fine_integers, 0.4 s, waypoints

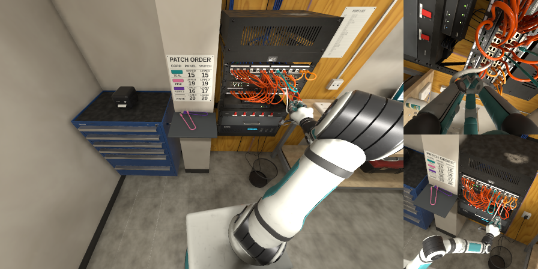R 579 -430 1189, 98 -21 -2, -9 -53 84, 1, tips 0 -8 151, 8 -2 151, 5 8 149, -5 7 151, -9 -3 151. Base. Camera 20 173 1622, 68 -10 -73, -15 -99 0
57890,-42955,118857,16690,7003,14554,141,0,-832,15087,790,-163,15096,482,770,14889,-534,689,15113,-883,-260,15140,0,0,0

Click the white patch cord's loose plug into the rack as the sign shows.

58474,-43074,118981,16454,7487,14114,6278,0,3474,11725,-4433,1413,10032,-2180,-2924,10196,2684,-3786,10023,4297,1422,10050,29,-2,-3
